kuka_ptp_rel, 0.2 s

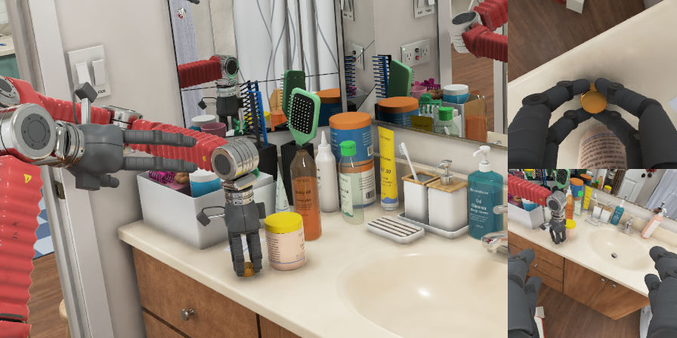R joints 46 33 -16 140 74 -84 87, 416 -64 1210, 43 79 -44, 90 -36 24, 126, tips 18 -74 147, 18 74 147, -18 74 147, -18 -74 147. L joints 42 59 -53 101 -114 87 142, 459 374 829, 0 0 -100, -30 95 0, 4, tips 20 10 146, 18 -11 146, -18 -6 145, -18 7 145. Torso joints 472. Camera 753 -1166 1568, -16 93 -32, 99 13 -10

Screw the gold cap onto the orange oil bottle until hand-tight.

L: PTP_REL {A1 0.05, A2 0.14, A3 0.09, A4 0.20, A5 0.13, A6 0.14, A7 0.06}
L: GRIP(0.0)
